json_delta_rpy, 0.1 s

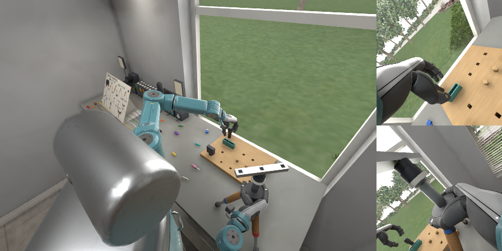R 421 228 233, 8 99 -9, 100 -8 -3, 35, tips 16 21 123, 24 74 124, 6 67 124. L 401 588 182, 3 2 -100, -87 -50 -4, 44, tips 15 -17 125, 24 -76 125, 6 -76 125. Base. Camera 215 -142 863, -4 76 -65, 100 0 -6

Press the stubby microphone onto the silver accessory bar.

{"right": {"grip": 0.21}, "left": {"position": {"x": 6.1, "y": 21.4, "z": -7.1}, "rotation": {"roll": -0.2, "pitch": 0.2, "yaw": 3.3}}}
